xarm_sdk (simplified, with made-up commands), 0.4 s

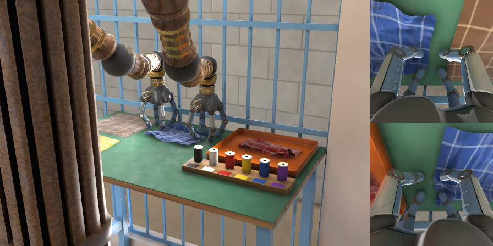R 776 32 -2, 1 0 -100, 70 72 1, 63, tips 0 -40 179, 42 0 179, 0 43 179, -41 0 179. L 788 277 0, 1 0 -100, -72 70 -1, 63, tips 0 41 179, 41 0 179, 0 -42 178, -40 0 179. Base. Camera -643 -751 618, 80 50 -33, 52 -85 -2
right.set_servo_cartesian([775.9, 31.6, -1.5, 179.6, 0.3, 135.7])
right.set_gripper_position(275)
right.move_thumb(0.0, -40.1, 178.7)
right.move_index(42.0, 0.1, 178.6)
right.move_middle(0.0, 42.7, 178.6)
right.move_ring(-41.2, 0.0, 178.8)
left.set_servo_cartesian([787.5, 277.3, -0.5, -179.5, 0.3, -134.3])
left.set_gripper_position(274)
left.move_thumb(0.0, 40.5, 178.6)
left.move_index(41.0, 0.0, 178.8)
left.move_middle(0.0, -42.0, 178.3)
left.move_ring(-40.4, 0.3, 178.9)
base.move(0.0, 0.0, 0.0)

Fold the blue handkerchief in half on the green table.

right.set_servo_cartesian([775.0, 34.8, -3.8, 179.9, 0.3, 135.7])
right.set_gripper_position(219)
right.move_thumb(0.0, -32.0, 178.7)
right.move_index(34.9, 0.1, 178.7)
right.move_middle(-0.1, 37.2, 178.7)
right.move_ring(-33.5, 0.0, 178.8)
left.set_servo_cartesian([786.3, 274.5, -1.8, -179.8, 0.2, -134.3])
left.set_gripper_position(224)
left.move_thumb(0.0, 33.8, 178.6)
left.move_index(33.3, 0.0, 178.9)
left.move_middle(-0.4, -36.3, 179.2)
left.move_ring(-32.8, 0.3, 178.9)
